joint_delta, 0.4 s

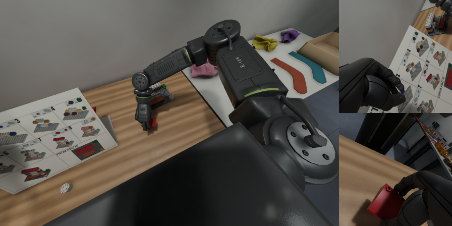R joints 94 27 -117 102 129 -61 -95, 369 -45 65, 0 0 -100, -85 52 0, 43, tips 12 10 105, 20 65 105, 5 66 105, -8 35 48, -19 35 43. L joints 120 98 -91 119 107 -81 -10, 380 383 317, 0 0 -100, -83 56 0, 3, tips 13 -31 105, 20 -47 106, 5 -47 106, -8 -34 56, -18 -33 51. Torso joints 667. Base. Camera 113 -28 561, 45 -23 -86, -45 -90 0

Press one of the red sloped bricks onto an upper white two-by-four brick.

R544571482530518604652485t501511499i499494500m500495499r500500500l500500500 L522499483499499495501501t500500500i500501500m500500500r500501500l500500500 T498 B500500500
